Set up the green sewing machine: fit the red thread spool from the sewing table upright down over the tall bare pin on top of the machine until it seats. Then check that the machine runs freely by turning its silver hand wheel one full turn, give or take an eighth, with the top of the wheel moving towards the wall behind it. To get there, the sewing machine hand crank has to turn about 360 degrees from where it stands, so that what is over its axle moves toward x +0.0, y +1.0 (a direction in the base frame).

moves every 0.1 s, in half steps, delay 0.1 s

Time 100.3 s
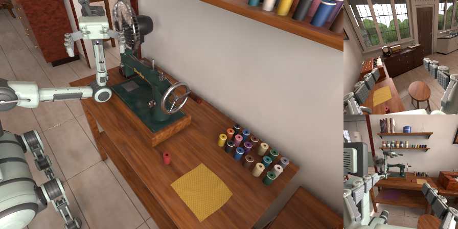C544 R354561266568507573571520432116e278634230 L455561373529507405405497470116e426641433

hold
L505510497
L513526490503498503495
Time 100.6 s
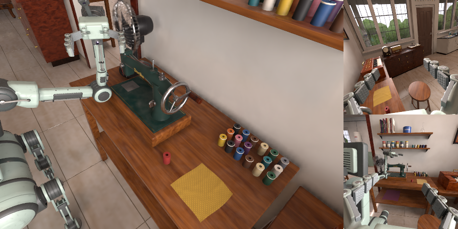C544 R354561266568507573571520432116e278634230 L455561373529507405405497470116e426641433

L523544485508494509500
L528558482511488518494
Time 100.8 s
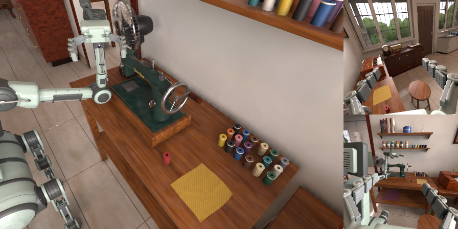C544 R354561266568507573571520432116e278634230 L457565372531509405405496469111e425643433

L528560482515484523500
L527554484516482524495
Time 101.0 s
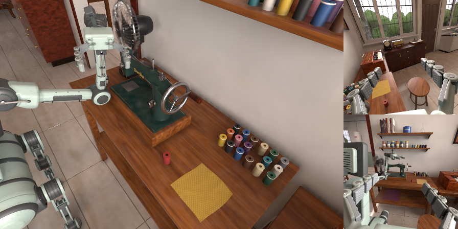C544 R354561266568507573571520432116e278634230 L461572370534516408407490464106e424645433

L523546485518480526500
L520544488518478526496
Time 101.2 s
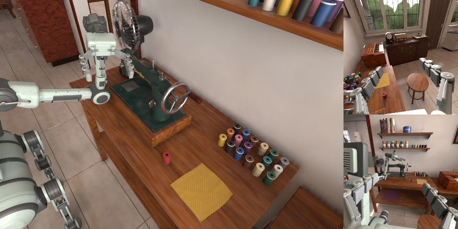C544 R354561266568507573571520432116e278634230 L463578368539525411411484457102e423645434

L520542488519478524500
L522542490517478523496
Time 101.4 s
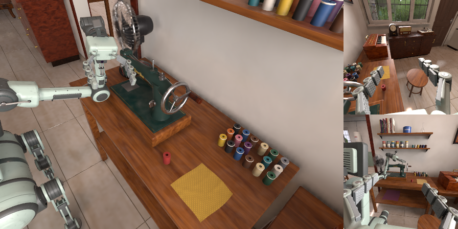C544 R354561266568507573571520432116e278634230 L466582367543535417417479448098e423643436

L522542490516476521500
L522544490516474521495
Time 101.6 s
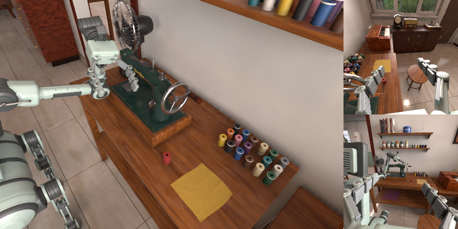C544 R354561266568507573571520432116e278634230 L468587366547544424424476439094e423640437

L520542488516474521500
L520542488516472521496
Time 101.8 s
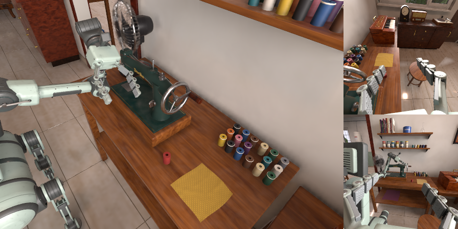C544 R354561266568507573571520432116e278634230 L471592364550553431433474431088e423637438

L522542490514472520500
L522542490514472517496
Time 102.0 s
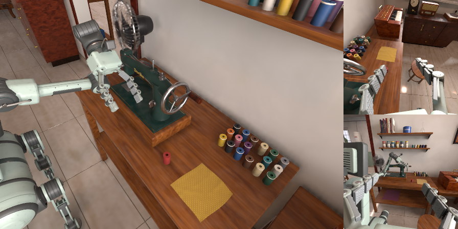C544 R354561266568507573571520432116e278634230 L473597363552561441443473422085e424634439

L521544491514470517500
L521542491514470517495
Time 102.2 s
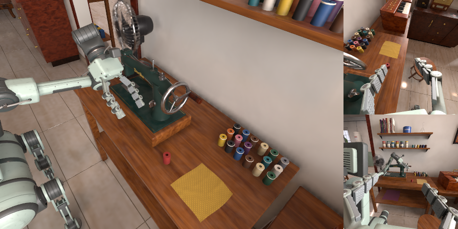C544 R354561266568507573571520432116e278634230 L475602362554568450454474415081e425630440

L521540491514470515500
L521542491514470515497
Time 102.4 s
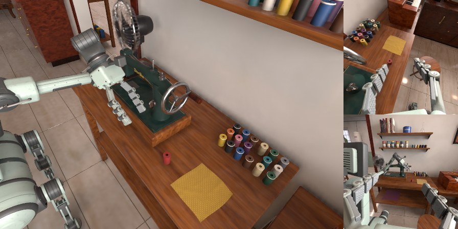C544 R354561266568507573571520432116e278634230 L478606361555574460466476409075e426625440

L521544491515470513500
L519542493514468512500
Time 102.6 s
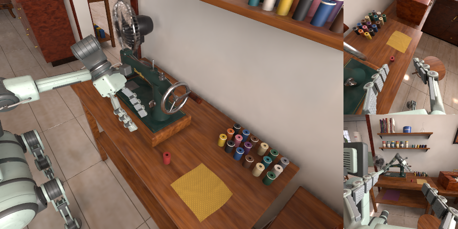C544 R354561266568507573571520432116e278634230 L480611360555579471478480404073e427620440

L519542493514468512500
L521542494515468510500
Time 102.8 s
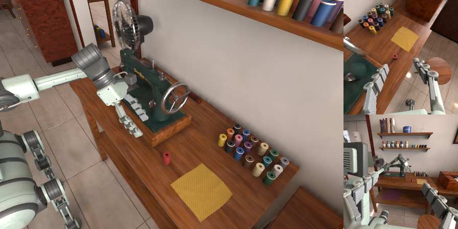C544 R354561266568507573570520432116e278634230 L482616359554582482491485402073e428614438

L524544494515468507500
L525550492513468506497
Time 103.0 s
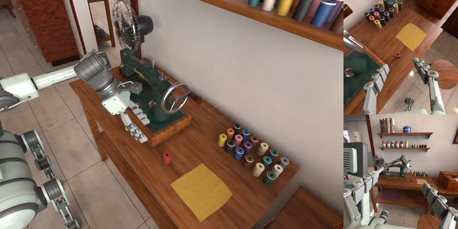C544 R354561266568507573570520432116e278634230 L485621359552585494504491401073e430607436

L529560493512472505500
L536568494510480503500e515478473
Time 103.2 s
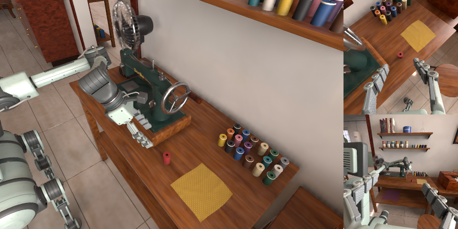C544 R354561266568507573570520432116e278634230 L488627358550586505517496401073e432600433

L534562497504488501500e511496481
L524546500
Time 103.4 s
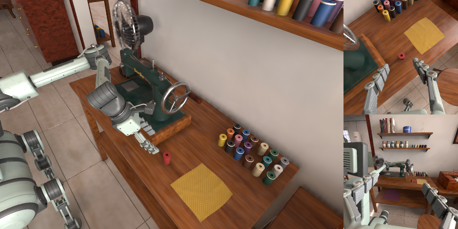C544 R354561266568507573570520432116e278634230 L492635357548587512524500403070e434597429

L514522502
hold
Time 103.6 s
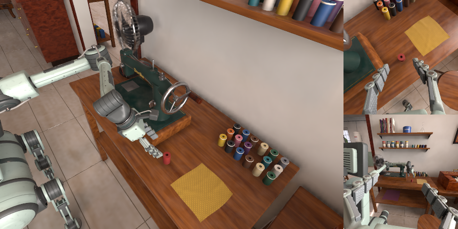C544 R354561266568507573570520432116e278634230 L494639357548587513525500403070e434597428

L500502500
hold
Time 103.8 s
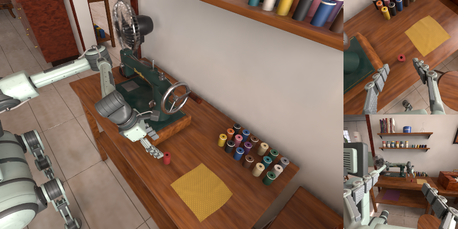C544 R354561266568507573571520432116e278634230 L495639357549587512525500403070e434597429

hold
L500502500
L507512501
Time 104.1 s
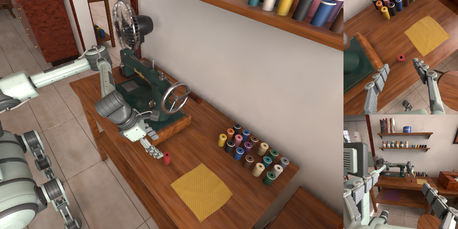C544 R354561266568507573571520432116e278634230 L494639357549587512524500403070e434598429

L514526502500500500497
L521540503500500500497
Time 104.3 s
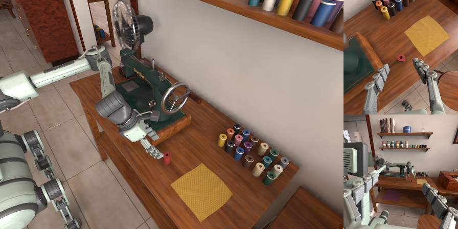C544 R354561266568507573571520432116e278634230 L495640357549587512524500403070e434598429

L527548505500500500486
L529552506
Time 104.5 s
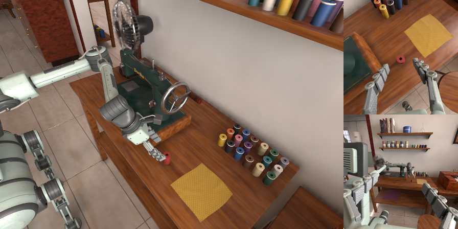C544 R354561266568507573571520432116e278634230 L497644358549587512524500403070e434598428

L527548505500500500487
L520538504
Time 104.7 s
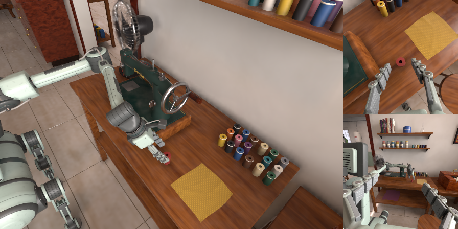C544 R354561266568507573571520432116e278634230 L501650358548587512524500403055e435599428

L513524503
L506512502
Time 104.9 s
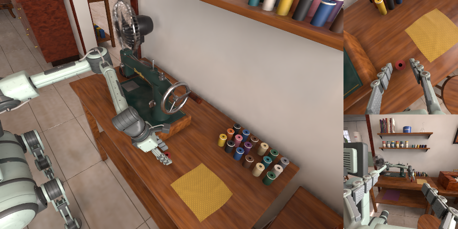C544 R354561266568507573571520432116e278634230 L503655359548587512525500403052e435599427

hold
L500500500
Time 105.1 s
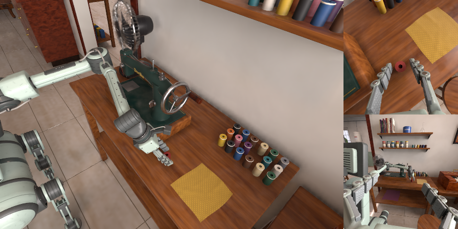C544 R354561266568507573571520432116e278634230 L504656359548587512525500403052e435599427

L500500500500500500460
L500500500500500500460
L500498500500500500460
hold
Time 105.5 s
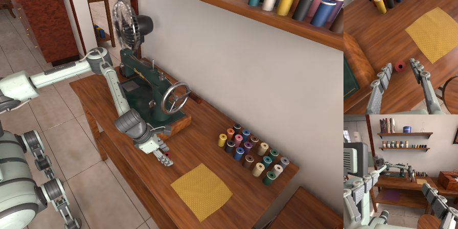C544 R354561266568507573571520432116e278634230 L504656359548587512525500403052e435599427

hold
L500500500500500500460
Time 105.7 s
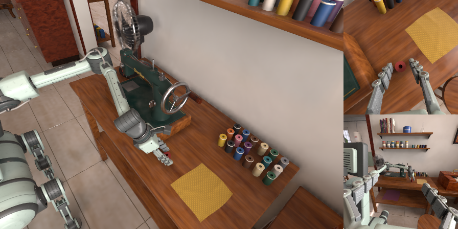C544 R354561266568507573571520432116e278634230 L504656359548587512525500403044e435599427

L500500500500500500469
hold
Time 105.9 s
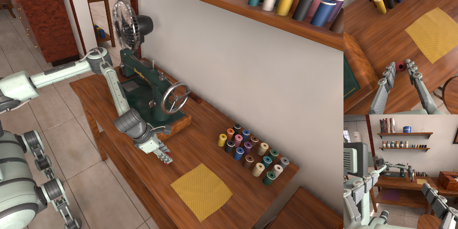C544 R354561266568507573571520432116e278634230 L504656359548587512525500403029e435599427

hold
hold
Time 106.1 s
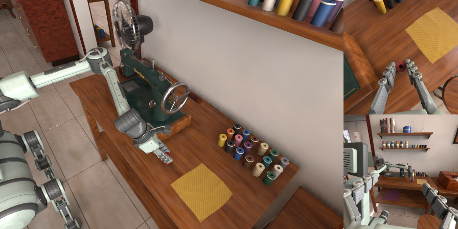C544 R354561266568507573571520432116e278634230 L504656359548587512525500403029e435599427

hold
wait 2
L501500498e500488497
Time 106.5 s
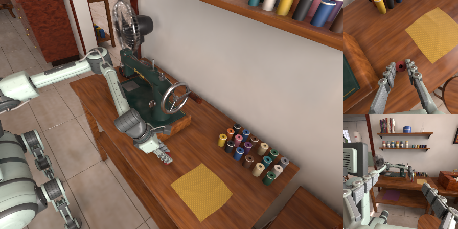C544 R354561266568507573571520432116e278634230 L504656359548587512525500403029e435599427

Le497474497
Le497468495
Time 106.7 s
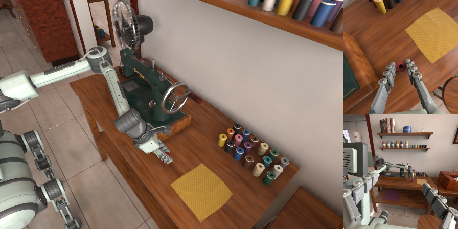C544 R354561266568507573571520432116e278634230 L504656359548587512524500403029e435598427

Le495466496
Le494456492
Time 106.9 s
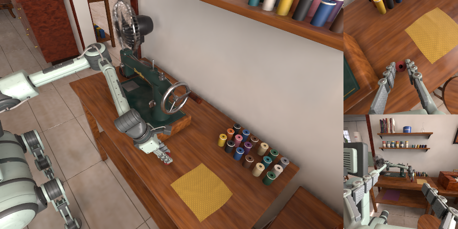C544 R354561266568507573571520432116e278634230 L504656359548587512524500403029e435594426

Le493450486
Le492448485
